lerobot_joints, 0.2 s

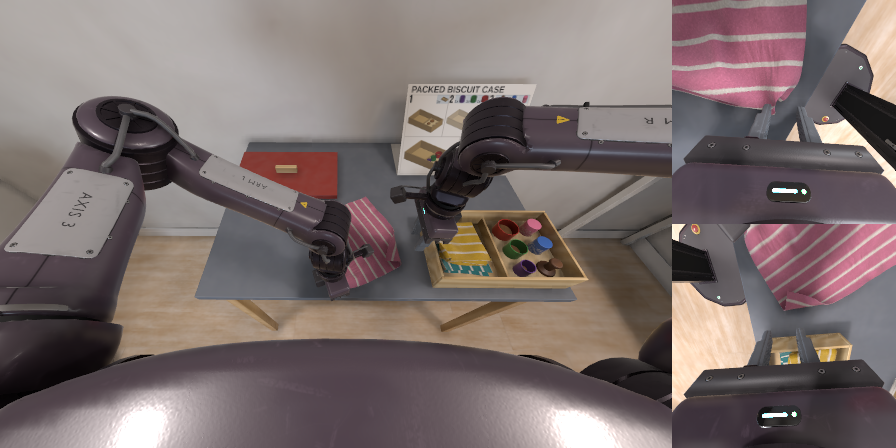R joints 121 51 -122 125 -71 13 72, 393 -195 162, 0 4 -100, 100 -1 0, 34. L joints 95 10 -119 113 -60 -8 119, 326 4 19, 1 -3 -100, -95 -32 0, 36. Torso joints 723. Base. Head 0 56. Camera 126 -2 622, 56 0 -83, 0 -100 0
{"right_j1.pos": 121.4, "right_j2.pos": 50.6, "right_j3.pos": -121.9, "right_j4.pos": 125.3, "right_j5.pos": -71.1, "right_j6.pos": 12.5, "right_j7.pos": 71.8, "right_grip.pos": 31, "left_j1.pos": 94.6, "left_j2.pos": 10.3, "left_j3.pos": -119.1, "left_j4.pos": 113.2, "left_j5.pos": -60.3, "left_j6.pos": -7.8, "left_j7.pos": 118.5, "left_grip.pos": 33, "t1.pos": 723.5, "forward.pos": 0.0, "left.pos": 0.0, "turn_left.pos": 0.0, "pan.pos": 0.0, "tilt.pos": 56.0}

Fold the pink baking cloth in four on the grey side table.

{"right_j1.pos": 121.4, "right_j2.pos": 50.6, "right_j3.pos": -121.9, "right_j4.pos": 125.3, "right_j5.pos": -71.1, "right_j6.pos": 12.5, "right_j7.pos": 71.8, "right_grip.pos": 31, "left_j1.pos": 95.1, "left_j2.pos": 10.5, "left_j3.pos": -118.5, "left_j4.pos": 114.0, "left_j5.pos": -60.9, "left_j6.pos": -7.4, "left_j7.pos": 119.2, "left_grip.pos": 33, "t1.pos": 723.5, "forward.pos": 0.1, "left.pos": 0.0, "turn_left.pos": 0.0, "pan.pos": 0.0, "tilt.pos": 56.0}
